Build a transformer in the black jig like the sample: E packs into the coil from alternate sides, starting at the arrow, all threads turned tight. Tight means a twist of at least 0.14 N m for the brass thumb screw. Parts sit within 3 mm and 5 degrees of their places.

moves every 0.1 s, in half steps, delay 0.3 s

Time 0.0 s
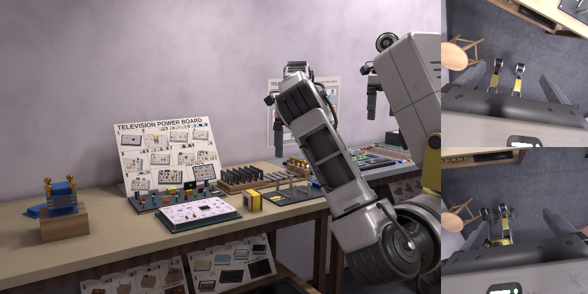C512 R624542531500600500581500558110e677520495 L550561499500600500581500558110e538520429

hold
R500498500 L500498500
R500490500e500490500 L500490500e500490500
R500480500e500478500 L500480500e500478500
R500470500e502468501 L500470500e500468500
R500462500e500462500 L500462500e500462500
R500454500e497456500 L500452500e502458501
R500446500e494454498 L500444500e503456503
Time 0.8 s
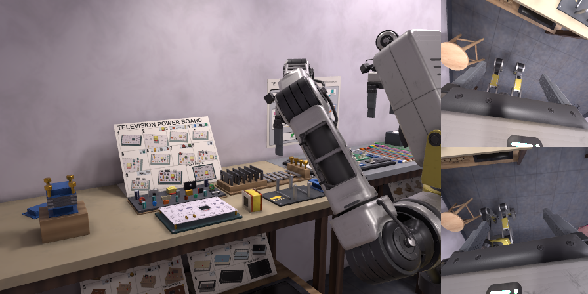C512 R624540531500600500581500558110e677518495 L550559499500600500581500558110e538518429

R500450500e496454499 L500450500e502458501
R500456500e500458500 L500458500e500458500
R500460500e502458501 L500462500e500458500
R500458500e500458500 L500458500e500458500
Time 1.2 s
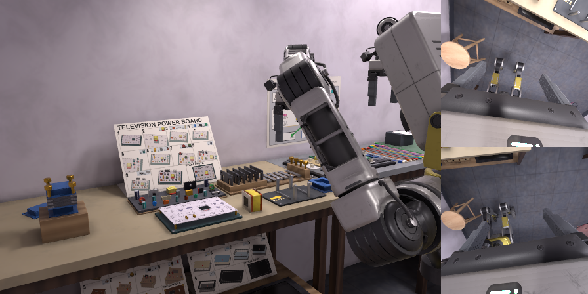C512 R624530531500600500581500558110e676509495 L550549499500600500581500558110e539510430

R500456500e500458500 L500456500e500458500
R500458500e500458500 L500458500e500458500
R500460500e500458500 L500458500e500458500
R500460500e501458498 L500460500e500458500
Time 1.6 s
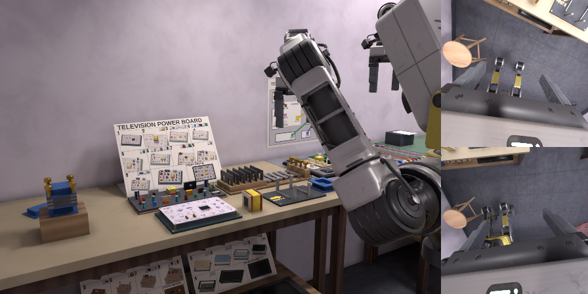C512 R624521531500600500581500558110e676500495 L550540499500600500581500558110e539501430

R500458500e500458500 L500458500e500458500
R500460500e500458500 L500460500e500458500
R500458500e500458500 L500458500e500458500
R500458500e500458500 L500458500e500458500
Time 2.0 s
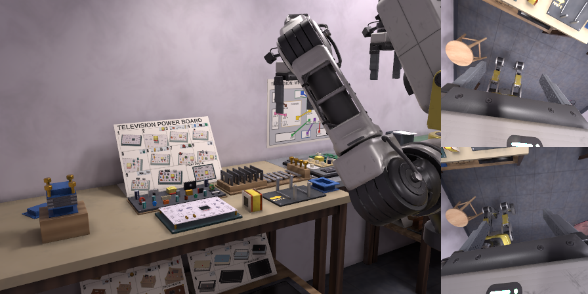C512 R624512531500600500581500558110e676491495 L550531499500600500581500558110e539492430

R500458500e500458500 L500458500e500458500
R500460500e500458500 L500460500e500458500
R500460500e502460501 L500460500e500458500
R500460500e502460501 L500460500e500458500
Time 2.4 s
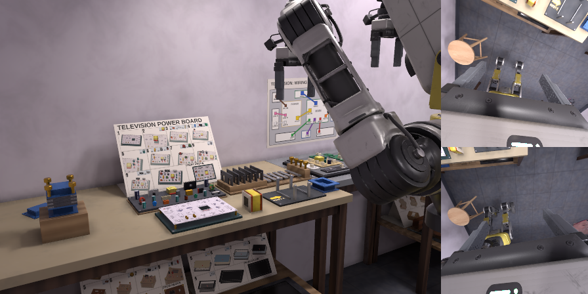C512 R624503531500600500581500558110e676482495 L550522499500600500581500558110e539483430

R500458500e500458500 L500458500e500458500
R500458500e500458500 L500458500e500458500
R500458500e500458500 L500458500e500458500
R500464500e503460500 L500464500e497458500
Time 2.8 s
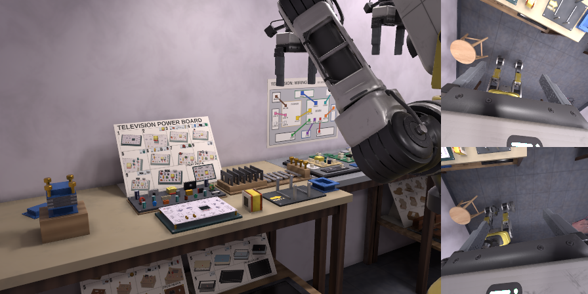C512 R624494531500600500581500558110e676473495 L550513499500600500581500558110e539474430

R500474500e507464501 L500474500e496460499
R500484500e506476502 L500484500e496474499
hold
hold
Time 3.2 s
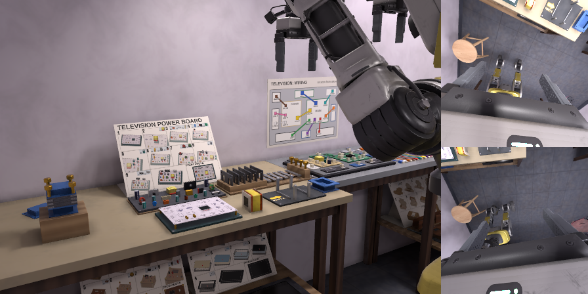C512 R624485531500600500581500558110e676464495 L550504499500600500581500558110e539465430

hold
hold
hold
B504500505
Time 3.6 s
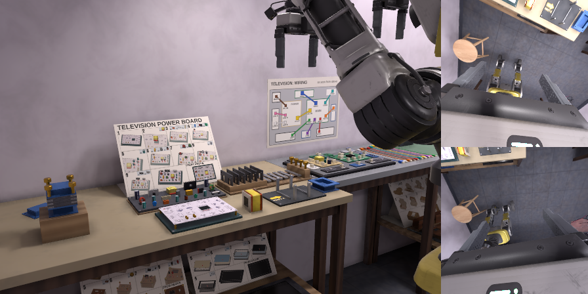C512 R624484531500600500581500558110e677461495 L550503499500600500581500558110e538462429

B516500516
B531501531
R492502507 L491504505 B545502545
B555503556
B559503560
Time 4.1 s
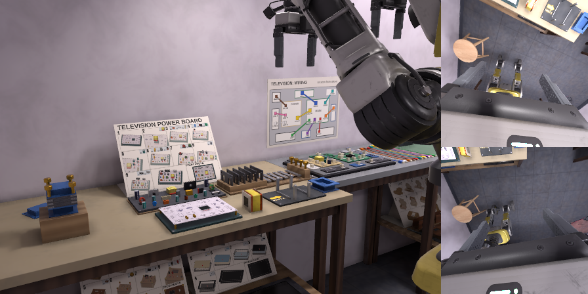C512 R621483532500600500580500560110e674461498 L548502499500600500580500560110e536462430

B558503560
B552503554
B543502544
B529501530
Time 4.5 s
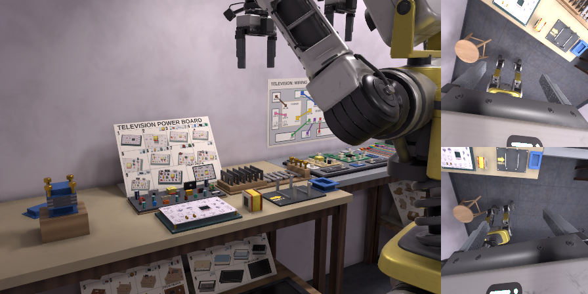C512 R587483548500600500570500571110e646461523 L520503505500600500570500571110e520462434

B514500514
L508496499 B509500500
B518500488
R500500503 B534499480
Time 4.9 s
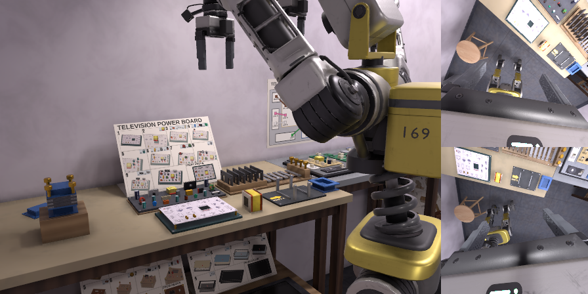C512 R555484558501600500560500580110e617461541 L495503506501600500560500580110e505462435

B548499474
B556499470
R502500501 B557499469
L503498500 B551498472
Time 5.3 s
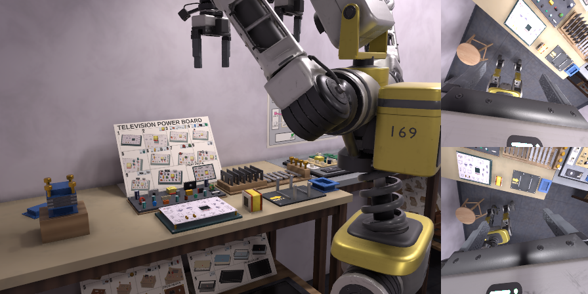C512 R554483565500600500563500578110e613461547 L491502515500600500563500578110e496462447

B540499478
B526499486
R501498496 L502498494
hold
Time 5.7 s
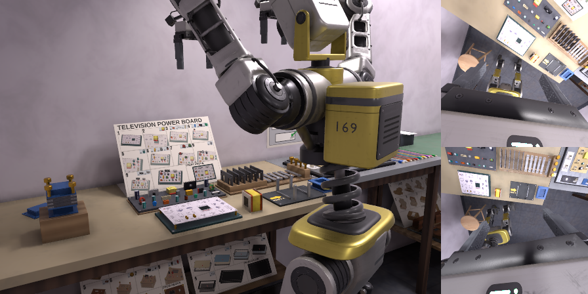C512 R547483580500600500569500573110e606461556 L480503535500600500569500573110e482462465

hold
hold
hold
hold
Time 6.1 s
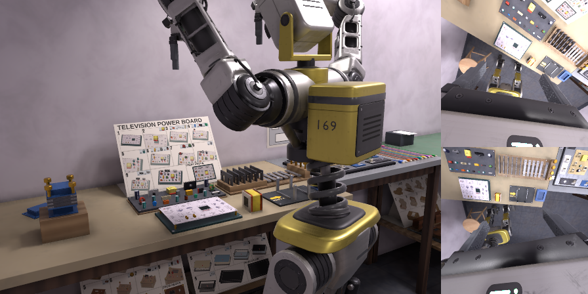C512 R545483585500600500570500571110e604461559 L478502542500600500570500571110e478462471

hold
R503504500500502500500
R513524503500512500500
R527550509500526500500
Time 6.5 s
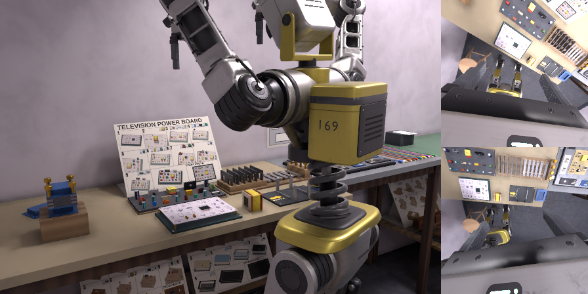C512 R545483585500600500570500571110e604461559 L478502542500600500570500571110e478462471

R542578511500542500500
R554600513500554500500
R560610515500558500500
R559610516500558500500
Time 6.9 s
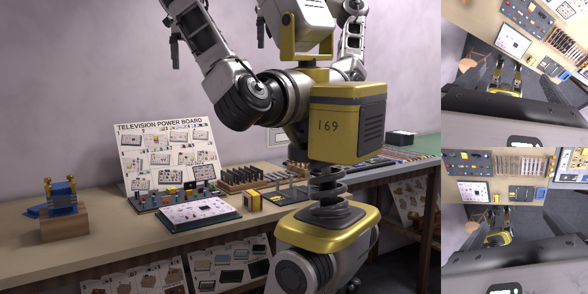C512 R548489586500600500577500564110e608463560 L478502542500600500570500571110e478462471

R557610515500558500500
R560610515500560500500
R561610516500560500500
R560608515500558500500
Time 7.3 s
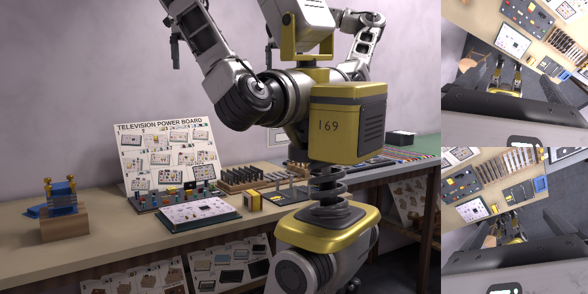C512 R560511589500600500596500528110e624475563 L478502542500600500570500571110e478462471

R545588511500546500500
R532566508500534500500e524566499
R528554507500530497500e522500476
R532556505500530497500e520460462
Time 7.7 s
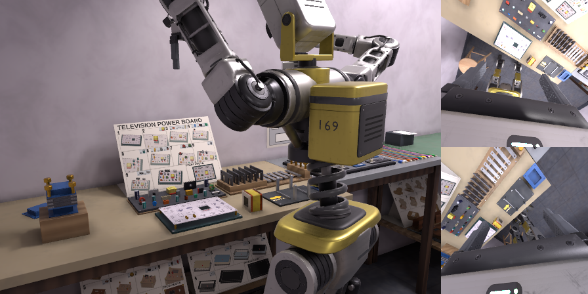C512 R573537593499600500598501481110e639502566 L478502542500600500570500571110e478462471

R544576510500540500500e521452455
R556598514500552500500e518458458
R560610515500558500500
R560612515500560500500
